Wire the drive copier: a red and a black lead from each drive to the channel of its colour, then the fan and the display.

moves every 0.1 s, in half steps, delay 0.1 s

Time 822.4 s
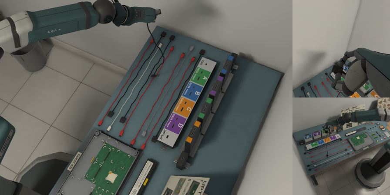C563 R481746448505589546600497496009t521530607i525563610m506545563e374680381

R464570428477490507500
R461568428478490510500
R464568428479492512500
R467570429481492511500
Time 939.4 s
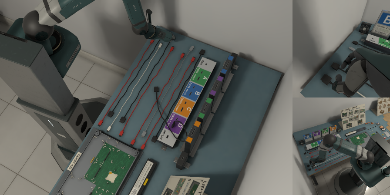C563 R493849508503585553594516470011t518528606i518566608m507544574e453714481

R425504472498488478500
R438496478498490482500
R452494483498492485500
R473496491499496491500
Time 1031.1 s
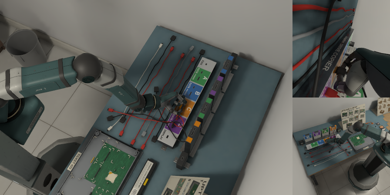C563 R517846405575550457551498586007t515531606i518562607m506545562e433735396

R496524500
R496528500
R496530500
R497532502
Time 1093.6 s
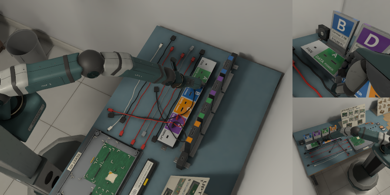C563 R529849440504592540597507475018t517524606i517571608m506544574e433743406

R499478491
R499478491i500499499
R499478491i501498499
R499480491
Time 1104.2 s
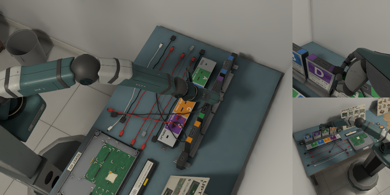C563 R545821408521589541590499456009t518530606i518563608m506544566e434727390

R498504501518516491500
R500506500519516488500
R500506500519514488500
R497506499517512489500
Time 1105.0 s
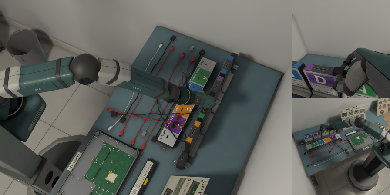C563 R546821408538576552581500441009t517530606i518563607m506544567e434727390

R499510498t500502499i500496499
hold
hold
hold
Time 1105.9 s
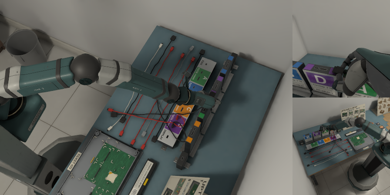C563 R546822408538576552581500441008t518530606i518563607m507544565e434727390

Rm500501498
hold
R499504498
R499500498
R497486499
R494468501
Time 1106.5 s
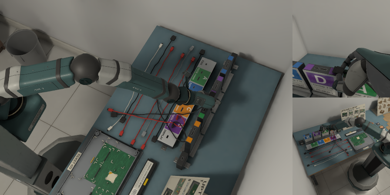C563 R546821408538576552581500441009t518530607i518563607m506545563e434726390

R478452502494496499500
R459448502489490497500
R440456497479484497500
R426466491475480497500
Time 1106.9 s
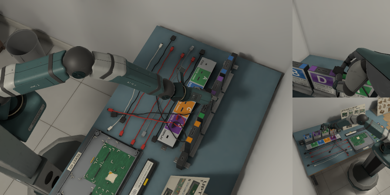C563 R538811408536580548585494447009t518530607i518563607m506545563e429712390

R420476488470478497500
R420482488470478497500
R428490493470478497500
R437496494470478497500
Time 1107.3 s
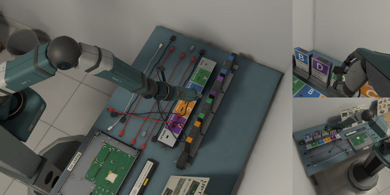C563 R521807405532588536591481463009t518530607i518563607m506545563e422699389

R449502497470478497500
R457506499470478497500
R467512499469478496500
R475516501471478495500
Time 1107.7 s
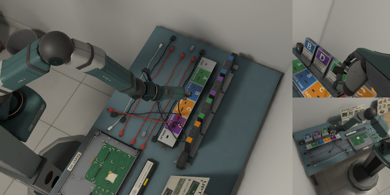C563 R511809403531593521595472484009t518530607i518563607m506545563e420695389

R479518501472478496500
R482518502470478497500
R484518501470478497500
R484516501472478496500
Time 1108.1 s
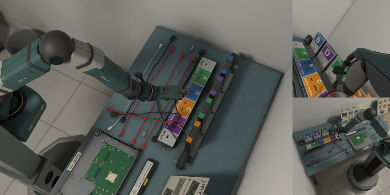C563 R507813403531595505595469507009t518530607i518563607m506545563e420695390

R484516501472478496500
R485516498471478495500
R485516498471478495500
R486514500471478495500
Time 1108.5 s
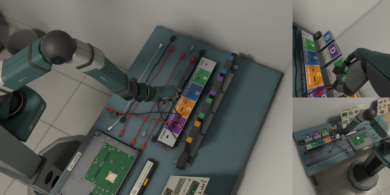C563 R504816402535593490591469528009t518530607i518563607m506545563e421697391

R486514500471478495500
R485512498471480495500
R485512498471480495500
R487512498471480495500
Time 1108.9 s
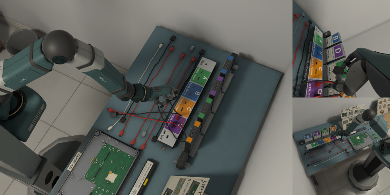C563 R501818401541588476583474549009t518530607i518563607m506545563e421698392

R493514500471480495500
R498516501471480495500
R507520503471478495500
R515524505471478495500
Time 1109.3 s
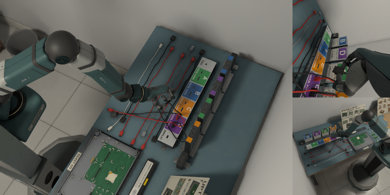C563 R501822401550579465573483566009t518530607i518563607m506545563e423701393

R526530508471478495500
R537536510471478495500
R544542515471478495500
R549548519472478493500
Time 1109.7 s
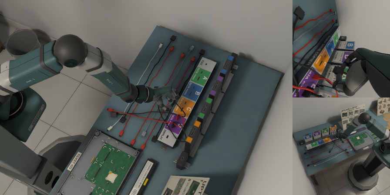C563 R509829402559568457561497579009t518530607i518563607m506545563e428710395

R548554520472480493500
R541558517475482494500
R525554513485488495500
R509546506
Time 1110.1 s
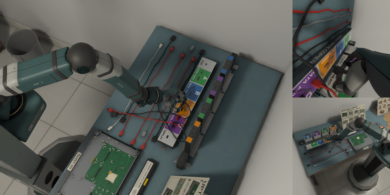C563 R518840405567558454551509585009t518530607i518563607m506545563e432724397

R499528503
hold
hold
hold
hold
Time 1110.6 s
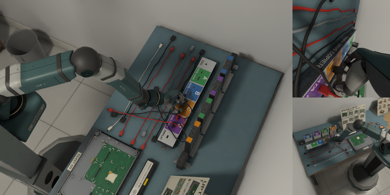C563 R518844406567558454551508586009t518530607i518563607m506545563e433728398

hold
R498500501496496493500t502515493i503485493
R497500499493494485500t502517491i503483491
R497500499495496489500t502518491
Ri501482490
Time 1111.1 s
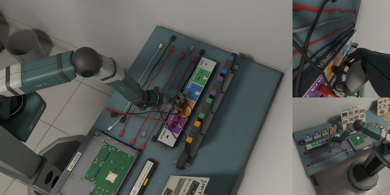C563 R518843406572552454550508587009t518530607i522563608m506545563e433729398

R500504500t503518490
R500508500
hold
R501506502
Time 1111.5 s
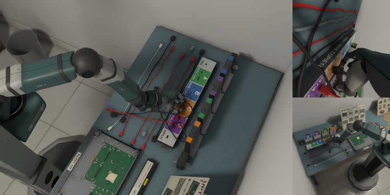C563 R518844406572552454549508587008t516530607i522562608m506545563e433730398

R502508503
R502510503500500500500
R500512500505502497500t505518490
R496514498509504495500
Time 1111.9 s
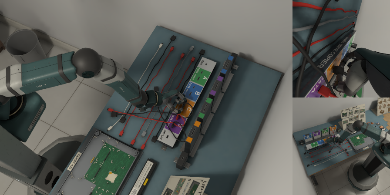C563 R518844406573551455549507587008t516530607i522561607m506545563e433731398

R496516498
R496514498503502501500
Rt506519490
hold
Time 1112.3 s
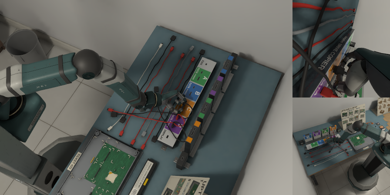C563 R518844406573552455551502586008t516530607i522561607m506545563e434732398

hold
R498508501
R498504501
R500502500
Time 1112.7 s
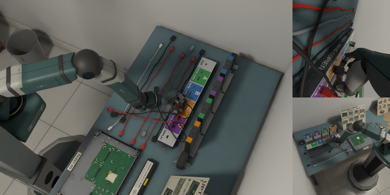C563 R518844406573552455551502586008t517530607i522561607m506545563e434731398

R500500500t506519489
R502500496
R504500495
hold
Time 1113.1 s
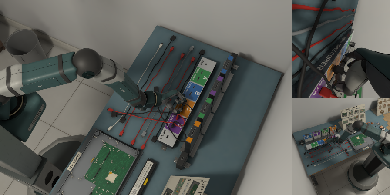C563 R518844406573552455551502586008t520530607i522561607m506545563e433731398

hold
hold
hold
R501500497t502517491i499484492
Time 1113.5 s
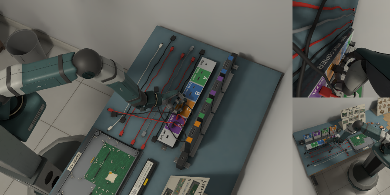C563 R518844406573552455551502586008t522530607i522561607m506545563e434731398

R501498497t502515492i499486493
R502498496498500501500t502513493i499487494
R504500495497498502500t496512494
R504500495496498500500t496512495i499488494
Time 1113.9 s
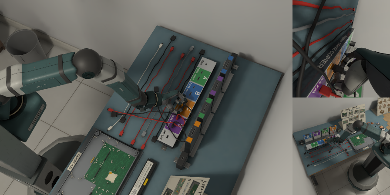C563 R519843405572552455551503586008t523530606i520562608m506545563e434730398

R503500498496498500500t496511495
Ri501488494
Rt499510495
Ri502489495
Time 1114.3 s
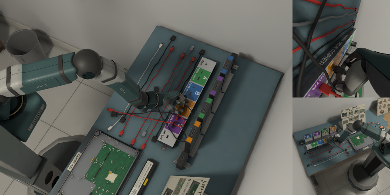C563 R519844405572551454551506586008t519530607i518562608m506545563e434731397

hold
hold
R497500502495498503500
R495500503491496505500t500509496
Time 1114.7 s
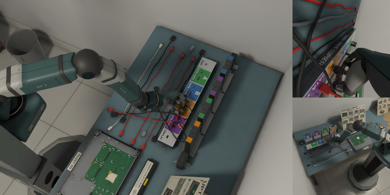C563 R519844405572551454551506586008t518530607i518562609m506545563e433730397

R495500503491494505500
R495500503493496504500
hold
hold
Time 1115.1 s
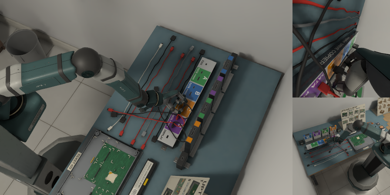C563 R518844405572551453547513587008t518530607i518562609m506545563e433729398

hold
R500500500498498501500
R500502500497498502500
hold
R500506500
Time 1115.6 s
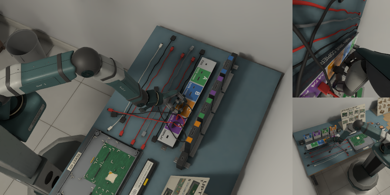C563 R518844405572551453546515587008t518530607i518562609m506545563e433729398

hold
R501504502
R501504502
R502504503
